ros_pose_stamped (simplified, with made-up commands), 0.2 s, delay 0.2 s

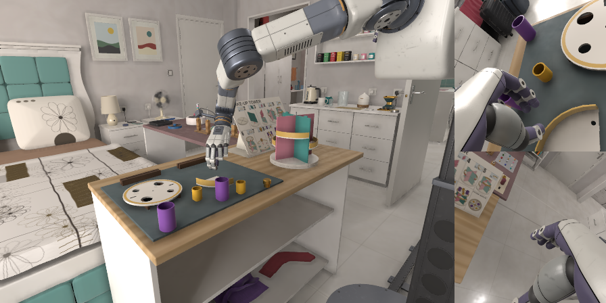R 370 -390 542, 0 0 -100, 100 0 0, 96, tips 15 -12 123, 21 106 124, 4 106 125, -13 107 122, -28 104 102. L 439 478 96, -1 0 -100, 69 -72 -1, 23, tips 15 -28 125, 24 -66 125, 6 -66 125, -10 -40 66, -22 -39 60. Base. Camera -324 876 403, 82 -49 -29, -51 -86 -3
right_pose: {position: {x: 0.3700, y: -0.3896, z: 0.5425}, orientation: {x: -0.707, y: -0.707, z: 0.000, w: 0.000}}
right_gripper: {position: 0.0960}
right_thumb: {thumb_x: 0.0149, thumb_y: -0.0120, thumb_z: 0.1231}
right_index: {index_x: 0.0211, index_y: 0.1056, index_z: 0.1242}
right_middle: {middle_x: 0.0039, middle_y: 0.1063, middle_z: 0.1253}
right_ring: {ring_x: -0.0125, ring_y: 0.1067, ring_z: 0.1216}
right_little: {little_x: -0.0281, little_y: 0.1044, little_z: 0.1022}
left_pose: {position: {x: 0.4388, y: 0.4785, z: 0.0965}, orientation: {x: -0.929, y: -0.371, z: 0.001, w: 0.003}}
left_gripper: {position: 0.0229}
left_thumb: {thumb_x: 0.0155, thumb_y: -0.0283, thumb_z: 0.1247}
left_index: {index_x: 0.0235, index_y: -0.0659, index_z: 0.1254}
left_middle: {middle_x: 0.0065, middle_y: -0.0664, middle_z: 0.1253}
left_ring: {ring_x: -0.0099, ring_y: -0.0402, ring_z: 0.0659}
left_little: {little_x: -0.0217, little_y: -0.0388, little_z: 0.0595}
base: {forward: 0.0000, left: 0.0000, turn_left: 0.000}

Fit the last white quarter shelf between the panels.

right_pose: {position: {x: 0.3700, y: -0.3898, z: 0.5424}, orientation: {x: -0.707, y: -0.707, z: 0.000, w: 0.000}}
left_pose: {position: {x: 0.4400, y: 0.4862, z: 0.0732}, orientation: {x: -0.886, y: -0.464, z: 0.002, w: 0.000}}
left_gripper: {position: 0.0225}
left_thumb: {thumb_x: 0.0154, thumb_y: -0.0284, thumb_z: 0.1247}
left_index: {index_x: 0.0235, index_y: -0.0660, index_z: 0.1254}
left_middle: {middle_x: 0.0068, middle_y: -0.0667, middle_z: 0.1249}
left_ring: {ring_x: -0.0099, ring_y: -0.0402, ring_z: 0.0657}
left_little: {little_x: -0.0210, little_y: -0.0389, little_z: 0.0590}
base: {forward: 0.0000, left: 0.0001, turn_left: 0.000}
